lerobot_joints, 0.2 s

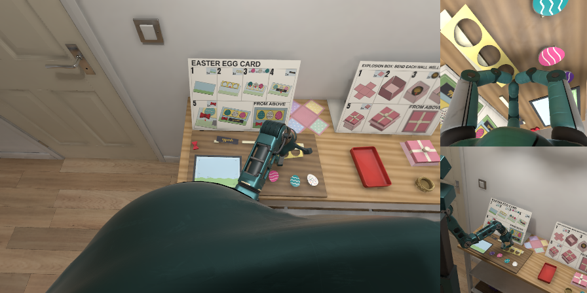R joints 45 15 90 -21 -71 -147, 364 -343 53, 0 -1 -100, -22 98 0, 8, tips 0 -12 137, 11 6 136, -11 6 137. Torso joints 735. Base. Camera 91 -21 811, 44 -15 -88, -32 -95 0
{"j1.pos": 45.4, "j2.pos": 14.9, "j3.pos": 90.2, "j4.pos": -21.3, "j5.pos": -70.7, "j6.pos": -147.4, "grip.pos": 5, "thumb_x.pos": 0.0, "thumb_y.pos": -12.0, "thumb_z.pos": 136.8, "index_x.pos": 10.6, "index_y.pos": 6.1, "index_z.pos": 136.5, "middle_x.pos": -10.6, "middle_y.pos": 6.1, "middle_z.pos": 136.8, "t1.pos": 735.5, "forward.pos": 0.0, "left.pos": 0.0, "turn_left.pos": 0.0}

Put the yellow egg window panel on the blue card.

{"j1.pos": 48.2, "j2.pos": 16.7, "j3.pos": 86.2, "j4.pos": -17.9, "j5.pos": -66.7, "j6.pos": -152.7, "grip.pos": 17, "thumb_x.pos": 0.0, "thumb_y.pos": -20.5, "thumb_z.pos": 137.4, "index_x.pos": 17.7, "index_y.pos": 10.4, "index_z.pos": 136.9, "middle_x.pos": -17.7, "middle_y.pos": 10.3, "middle_z.pos": 137.0, "t1.pos": 735.5, "forward.pos": -0.2, "left.pos": 0.0, "turn_left.pos": 0.0}
